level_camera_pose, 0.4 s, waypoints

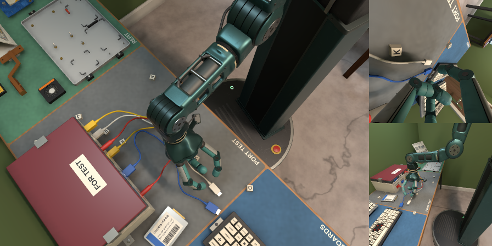R 31 740 126, 49 68 -54, 45 -73 -51, 37, tips 0 29 107, 23 13 152, -22 13 153. Base. Camera 1594, -3 94 35, 100 3 0
R508685281549568446545427449037t500500500i500500500m500500500 B500500500

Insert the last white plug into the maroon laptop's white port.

R511697279549568446546427449037i500500499
